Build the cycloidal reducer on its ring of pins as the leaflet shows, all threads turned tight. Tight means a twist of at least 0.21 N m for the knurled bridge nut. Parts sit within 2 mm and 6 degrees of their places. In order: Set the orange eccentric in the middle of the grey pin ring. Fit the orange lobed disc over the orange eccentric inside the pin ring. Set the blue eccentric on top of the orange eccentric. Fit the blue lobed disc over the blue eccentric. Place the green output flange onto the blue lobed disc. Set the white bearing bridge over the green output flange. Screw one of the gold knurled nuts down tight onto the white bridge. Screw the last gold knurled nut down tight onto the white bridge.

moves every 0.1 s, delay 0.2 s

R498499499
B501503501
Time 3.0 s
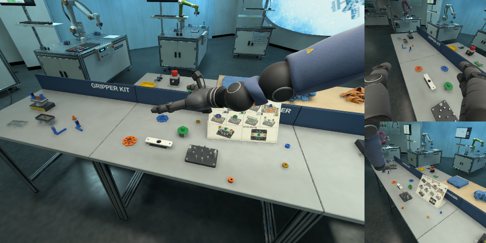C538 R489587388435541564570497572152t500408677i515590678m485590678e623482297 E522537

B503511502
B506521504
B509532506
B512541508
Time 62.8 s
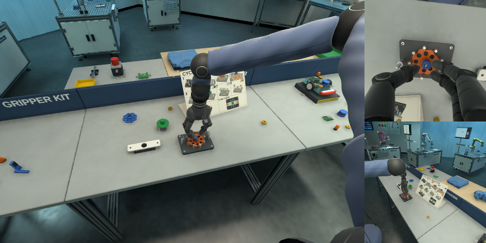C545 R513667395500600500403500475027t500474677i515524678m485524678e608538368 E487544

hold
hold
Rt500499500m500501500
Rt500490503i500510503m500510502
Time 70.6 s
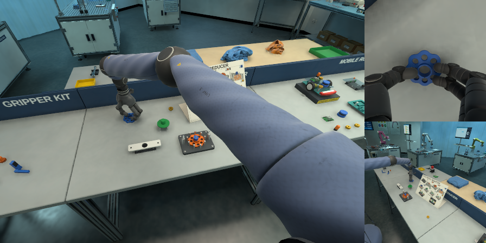C545 R416687444500600500593500463029t500474659i515525660m485526660e489566368 E487544

Rt500497500i500495500m500496500
Ri500499500m500496500
Ri500501500m500496501
Rm500496501
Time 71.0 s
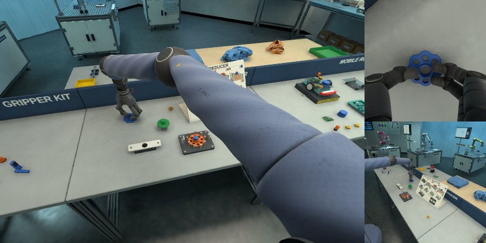C545 R415687444500600500593500463025t500474659i515521660m485521660e489567368 E487544

Ri500501500m500495500
Rm500495500
Rt500504499i500499499m500499499
Rt500507498i500497499m500498498
R500497498t500509497i500495498m500496497
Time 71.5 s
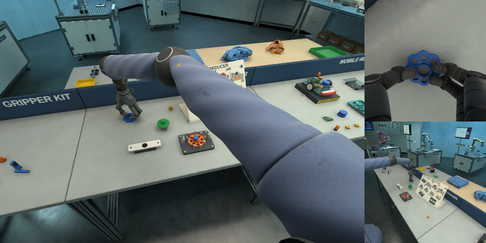C545 R415687444500600500593500463026t500471659i515522660m485517661e489567368 E487544

R500489497
R500479497t500508497i500495498m500492496
R502468498t500507497
R504460497500501500500
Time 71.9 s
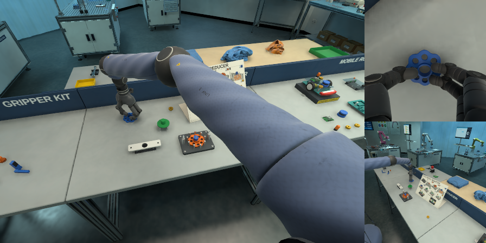C545 R415686444500600500593500463023t500474659i515520660m485519661e490565368 E487544

R515458491499502500500
R527460485499502500500t500508496i500495498
R539472480499503500500t500509496i500494498m500491496
R546485476499503500500t500510495m500490495
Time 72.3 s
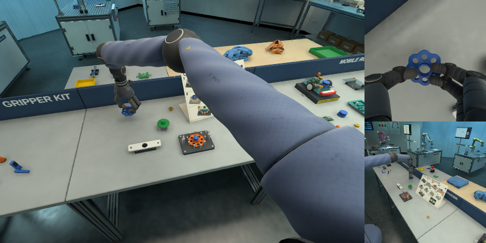C545 R418671443500600501593500462023t500474659i515520660m485519661e498554372 E487544

R550494474499504500500
R552496473499504500500
R552497472499504500500e559489506
R553498471499504499500e552484502
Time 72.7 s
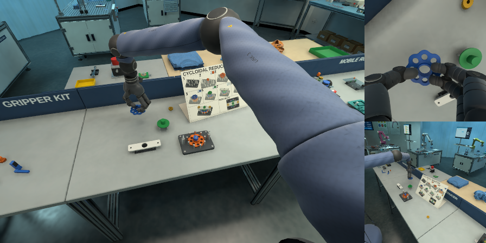C545 R436663434500600501591501458023t500474659i515520660m485519661e526544380 E487544

R554498471499504499500e553488500
R553498472498504500500e555494498
R555500472498504500500
R554499473499504500500
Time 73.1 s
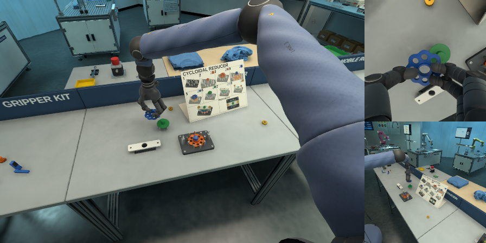C545 R458662422500600502588501453023t500474659i515520660m485519661e552538381 E487544

R553498472499505499500
R554498472499505499500
R553500472499504499500e552500487
R553502472499503499500e551501485
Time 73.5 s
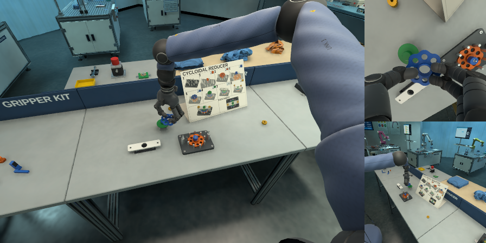C545 R480661411499600501585501447023t500474659i515520660m485519661e577536378 E487544

R547507475499503499500e544505486
R540514479499503500500e538510487
R529520484i500494497m500491496
R519522489t500507497i500495498m500493497
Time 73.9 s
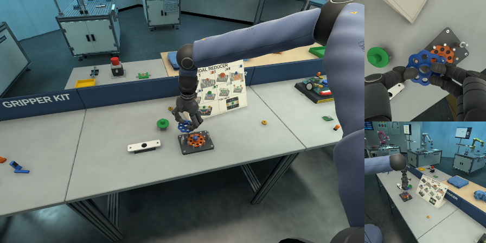C545 R502663400500600501582501443023t500474659i515520660m485519661e599536372 E487544

R510517494499500499500
R506512496
R502504497
R501500497
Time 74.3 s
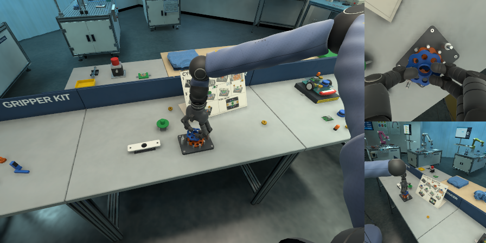C545 R512672395500600500581500442023t500474659i515520660m485518661e607541369 E487544

hold
hold
hold
hold
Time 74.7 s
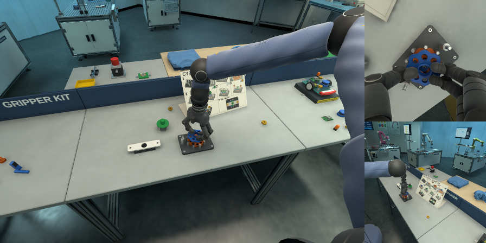C545 R513673395500600500581500441023t500474659i515520660m485518661e607542369 E487544

R499499499
R498499500
hold
R498498499
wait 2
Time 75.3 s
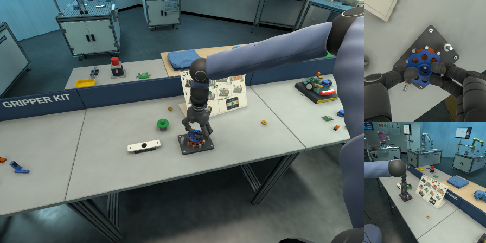C545 R512673395500600500581500441023t500474659i515520660m485518661e607542369 E487544

hold
R499500498
R499501498501501500500
R499503498
R500504499
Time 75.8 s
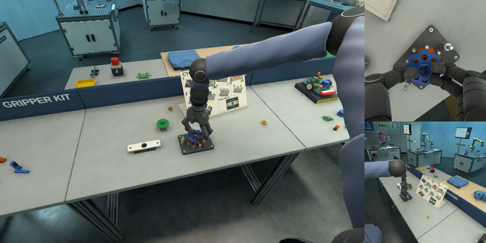C545 R512674395500600500581500441023t500474659i515520660m485518661e607543369 E487544

R500504499
R499504499
R499504499
R499504499
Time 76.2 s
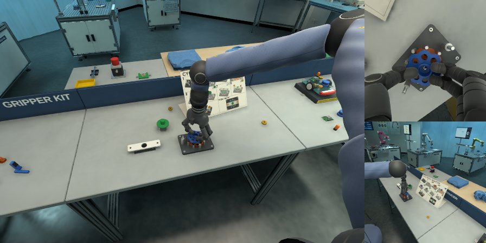C545 R512676395500600500581500441023t500474659i515520660m485518661e607544369 E487544

R499503499
R500504499
R500504499
R500503499
